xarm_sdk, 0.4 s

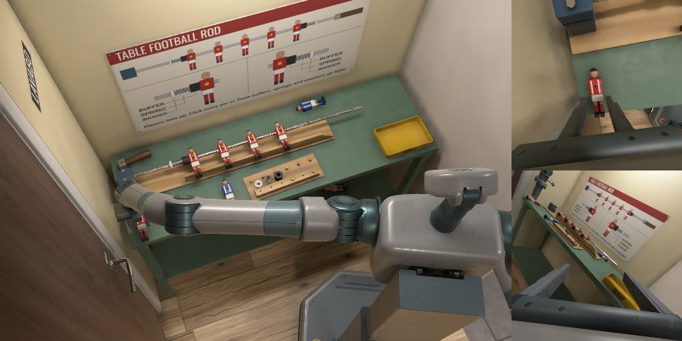R 344 -101 114, 60 79 -12, 73 -48 48, 128. L 166 912 52, -3 6 -100, 41 -91 -7, 46. Base. Camera -482 414 1791, 46 5 -89, 10 -100 -1
right.set_servo_cartesian([343.9, -100.9, 113.8, 104.1, -60.5, 130.6])
right.set_gripper_position(850)
left.set_servo_cartesian([166.0, 912.0, 51.6, -176.0, -0.1, 24.1])
left.set_gripper_position(303)
base.move(0.0, 0.0, 0.0)

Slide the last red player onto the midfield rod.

right.set_servo_cartesian([344.0, -101.1, 113.7, 104.1, -60.5, 130.6])
left.set_servo_cartesian([166.7, 910.8, 40.3, -176.0, -0.1, 24.1])
